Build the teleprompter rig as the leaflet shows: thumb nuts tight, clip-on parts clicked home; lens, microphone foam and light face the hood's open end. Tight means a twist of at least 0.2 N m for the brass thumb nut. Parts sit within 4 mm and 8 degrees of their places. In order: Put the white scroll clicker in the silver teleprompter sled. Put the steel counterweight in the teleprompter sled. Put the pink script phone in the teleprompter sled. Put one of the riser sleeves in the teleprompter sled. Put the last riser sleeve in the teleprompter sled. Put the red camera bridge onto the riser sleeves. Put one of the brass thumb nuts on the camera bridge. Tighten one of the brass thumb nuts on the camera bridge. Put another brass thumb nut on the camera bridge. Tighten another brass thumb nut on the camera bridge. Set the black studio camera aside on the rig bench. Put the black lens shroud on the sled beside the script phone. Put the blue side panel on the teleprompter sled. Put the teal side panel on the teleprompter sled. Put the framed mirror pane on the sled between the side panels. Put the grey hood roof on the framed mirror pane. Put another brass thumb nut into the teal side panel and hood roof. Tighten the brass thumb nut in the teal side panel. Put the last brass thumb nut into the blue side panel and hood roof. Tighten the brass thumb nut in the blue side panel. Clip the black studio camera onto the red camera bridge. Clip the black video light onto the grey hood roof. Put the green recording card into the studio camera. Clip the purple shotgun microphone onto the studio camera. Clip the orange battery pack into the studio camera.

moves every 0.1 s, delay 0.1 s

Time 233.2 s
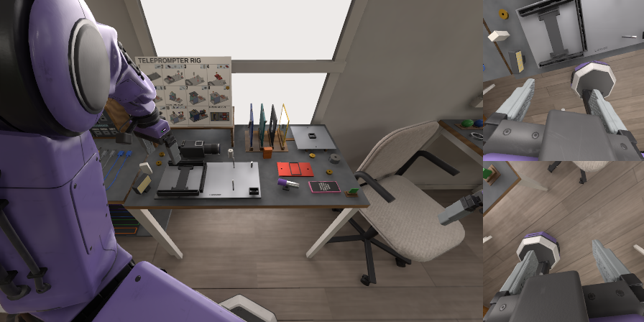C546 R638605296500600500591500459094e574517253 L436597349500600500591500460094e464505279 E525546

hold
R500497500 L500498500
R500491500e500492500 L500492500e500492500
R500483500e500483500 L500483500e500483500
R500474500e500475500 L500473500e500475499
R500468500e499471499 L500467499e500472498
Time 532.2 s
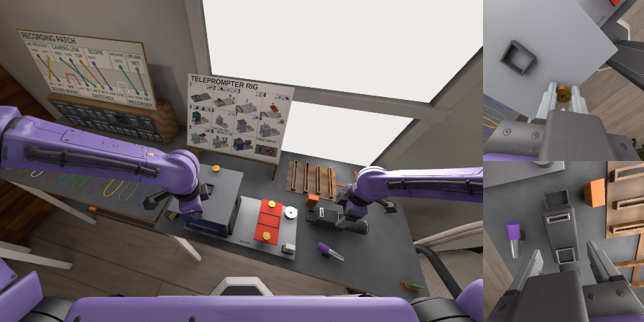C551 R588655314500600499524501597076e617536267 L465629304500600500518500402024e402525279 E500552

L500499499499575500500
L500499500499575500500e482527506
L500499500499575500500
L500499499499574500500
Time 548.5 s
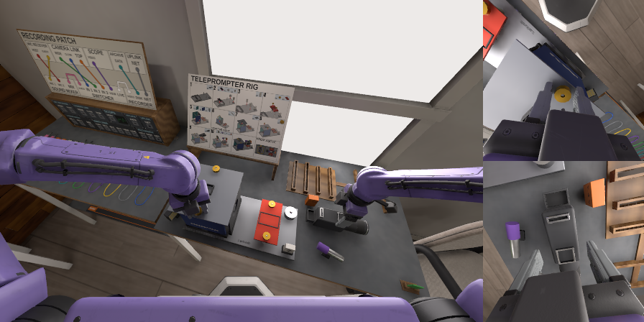C551 R588654314500600499524501597076e617536267 L465630304500600500409500459037e391541283 E500552

L500499499500425500500e513477495
L500500500501425500500
L500500500501426500500e517475494
L500500500500426500500
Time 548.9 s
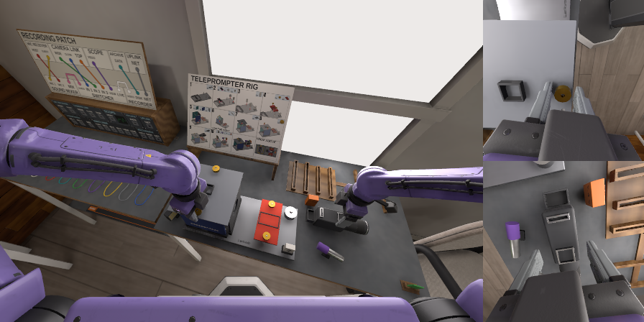C551 R588654314500600499524501597076e617536267 L465629304500600500470500405037e395533281 E500552

L500500500500426500500e521474492
L500500500500425500500
L500500500500425500500e527472490
L499500500500425500500
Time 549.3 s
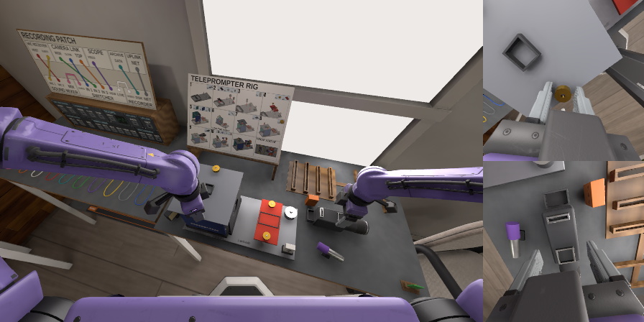C551 R588654314500600499524501597076e617536267 L465629304500600500550500413037e402525279 E500552

L499500500500426500500e532473488
L499499500500430500500
L500499500500449500500
L500499500500471500500
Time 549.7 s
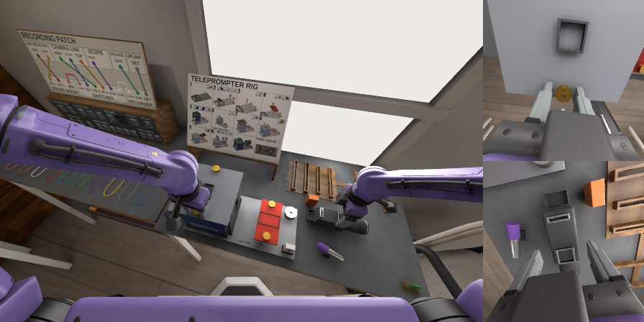C551 R588654314500600499524501597076e617536267 L465629304500600500598500478037e413515275 E500552

L500500500
L499500500500497500463
hold
hold
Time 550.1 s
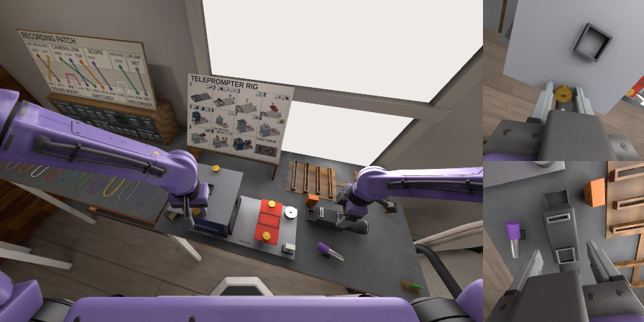C551 R588654314500600499524501597076e617536267 L465629304500600500600500504026e417513274 E500552

hold
L499500500500504500500e496503502
L500500500500524500500e486510506
L500500500500546500500
L500500500500564500500e468525513
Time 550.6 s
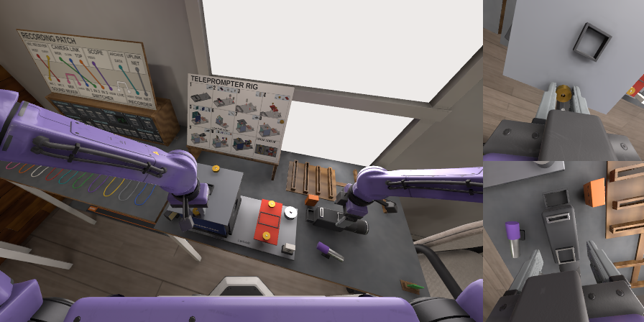C551 R588654314500600500524501597076e617536267 L465629304500600500600500498026e415513274 E500552

L500500500500571500500
L500500500500574500500e467530513
L500500500500574500500
L500500500499574500500e473530510
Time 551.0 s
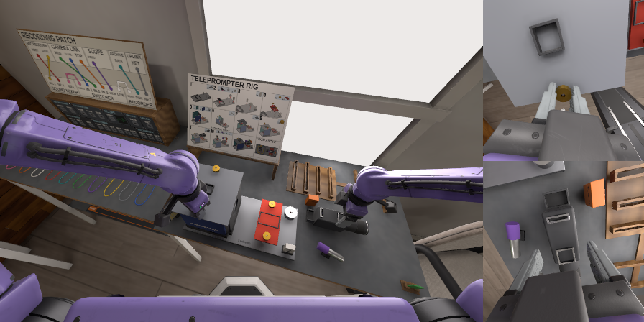C551 R588654314500600499524501597076e617536267 L465629304500600500572500431026e406521278 E500552

L500500500499574500500
L500500500499574500500e479529508
L500500499499575500500
L500500499499575500500e482527506
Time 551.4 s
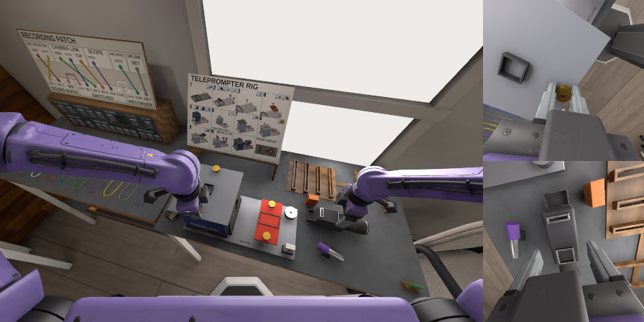C551 R588654314500600499524501597076e617536267 L465629304499600500498500400026e398531281 E500552

L500500499499574500500
L500500499499574500500
L500500499499574500500e487524504
L500500499499575500500
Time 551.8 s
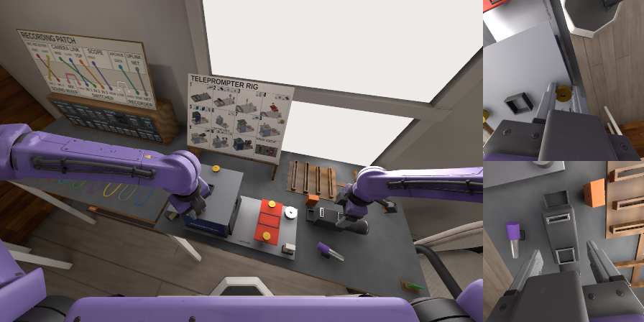C551 R588654313500600499524501597076e617536267 L465629304499600501424500435026e392539282 E500552

L500500499499575500500
L500500499499575500500e491521502
L500500499499574500500
L500500499500574500500
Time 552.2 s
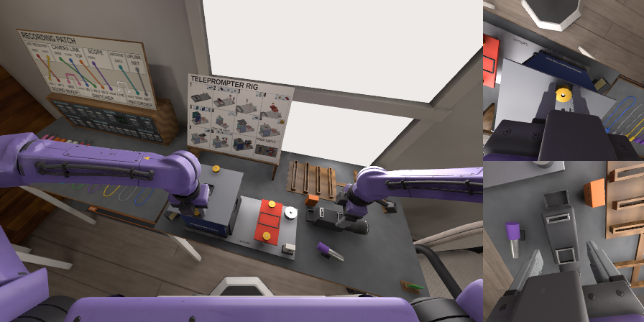C551 R588655314500600499524501597076e617536267 L465630304500600501401500512026e389546283 E500552

L500500499500574500500e494520502
L500500499500575500500
L500500499499571500500
L500500500499552500500
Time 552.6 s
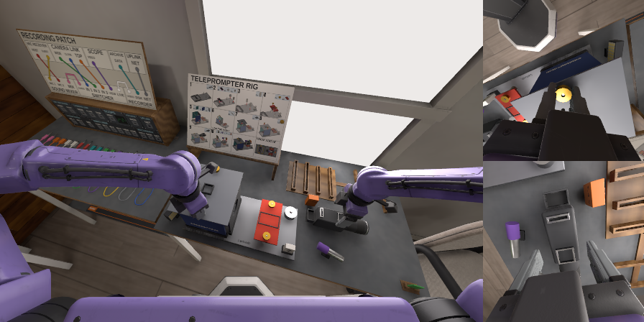C551 R588654314500600499524501597076e617536267 L465630304500600501442499582026e387552284 E500552

hold
hold
L499500499500503500500
hold
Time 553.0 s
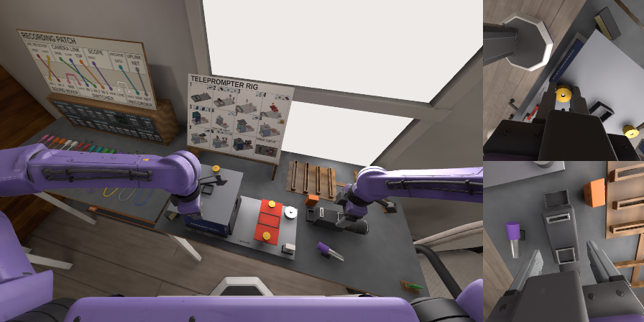C551 R588655314500600499524501597076e617536267 L465630304500600500483499599026e386555284 E500552

hold
hold
L499500500500500500511
hold
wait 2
